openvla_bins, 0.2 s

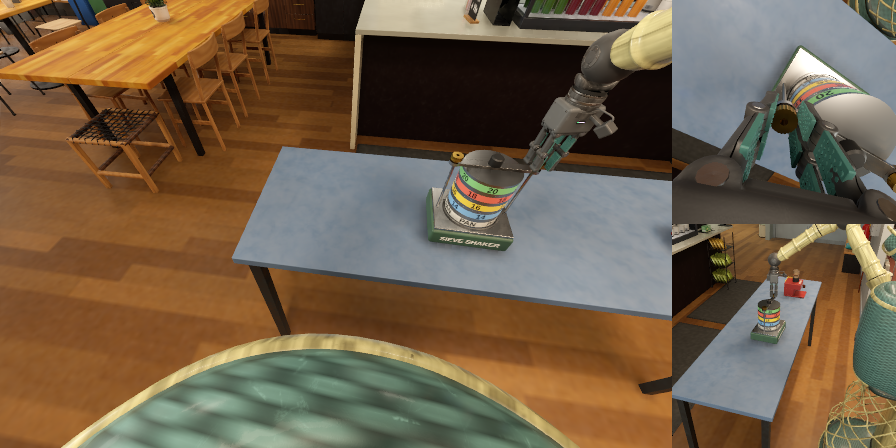R 508 -159 688, 0 64 77, -100 7 -6, 25. Base. Camera 701, 0 -64 -77

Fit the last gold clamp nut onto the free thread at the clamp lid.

128 128 128 128 128 129 0 128 128 128
